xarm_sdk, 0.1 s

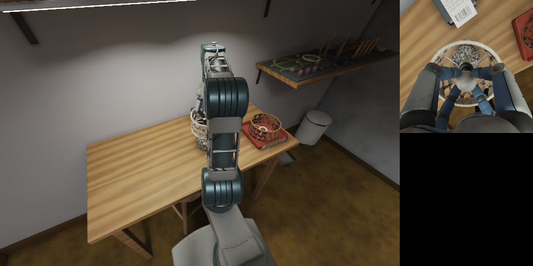R 590 -88 222, 0 0 -100, -94 -35 0, 38, tips 0 -28 156, 28 0 157, 0 28 157, -28 0 157. Base. Head -18 45. Camera 17 138 699, 67 -22 -71, -31 -95 0
arm.set_servo_cartesian([590.0, -87.9, 221.7, 179.8, 0.2, -69.4])
arm.set_gripper_position(199)
arm.move_thumb(0.0, -28.3, 156.2)
arm.move_index(28.1, 0.0, 156.6)
arm.move_middle(0.0, 28.3, 156.9)
arm.move_ring(-28.5, 0.0, 156.6)
base.move(0.0, 0.0, 0.0)
head.move(-17.9, 45.0)

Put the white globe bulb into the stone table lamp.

arm.set_servo_cartesian([590.1, -87.9, 221.1, 179.9, 0.2, -68.9])
arm.set_gripper_position(119)
arm.move_thumb(0.0, -20.3, 153.2)
arm.move_index(14.6, -0.5, 150.6)
arm.move_middle(0.0, 14.3, 150.9)
arm.move_ring(-14.9, -0.5, 150.6)
